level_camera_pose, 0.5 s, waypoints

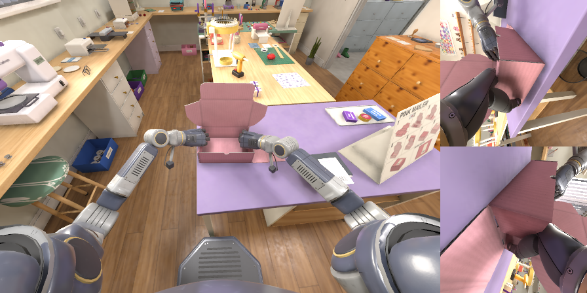R 130 550 482, 6 59 80, -100 7 2, 0, tips 16 37 124, 21 53 125, 4 50 125, -12 49 121, -27 49 109. L -90 541 461, 9 76 65, -100 9 4, 8, tips 15 -33 125, 21 -56 125, 4 -56 125, -12 -56 122, -28 -57 109. Base. Head -2 51. Camera 1375, 0 78 62, 100 0 0
R532638371506559580400507502000t500500500i500500500m500500500r500500500l500500500 L478635365509576565400509504008t500500500i500500500m500500500r500500500l500500500 B500500500 E500500

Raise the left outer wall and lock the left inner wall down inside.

R532639371505558581400506501000t501510497i499494498m500498499r500499500 L479635365510575565401509505027t499510499i499485499m500487500r500488500l500485500
